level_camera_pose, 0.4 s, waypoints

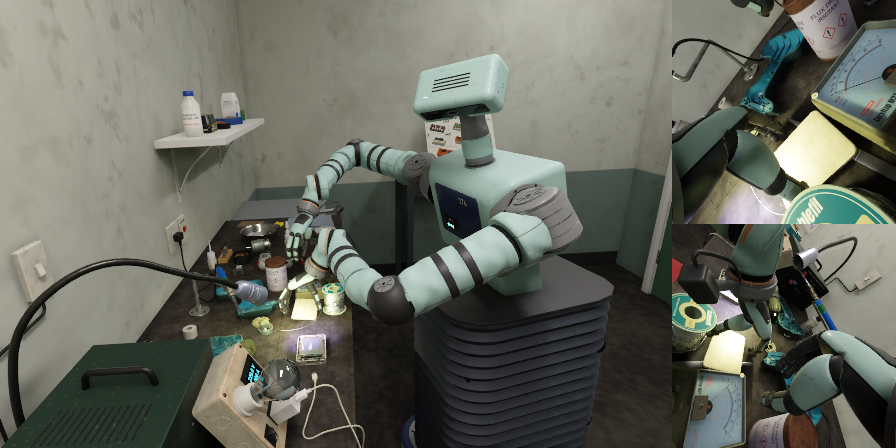R -121 432 1028, -10 99 -7, -50 -11 -86, 28, tips 12 19 105, 18 60 105, 3 60 105. L -113 537 925, 5 100 0, 100 -5 -5, 75, tips 13 5 105, 18 -83 105, 3 -83 105. Base. Camera 1303, -2 32 95, 100 5 0
R470608507490599493450489414028t500500500i500500500m500500500 L472634481505600500600495495075t500500500i500500500m500500500 B500500500

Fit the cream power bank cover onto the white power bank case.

R470609506496600505461503408037t500497500i500503500m500503500 L472634480503600500600497496076m500499501
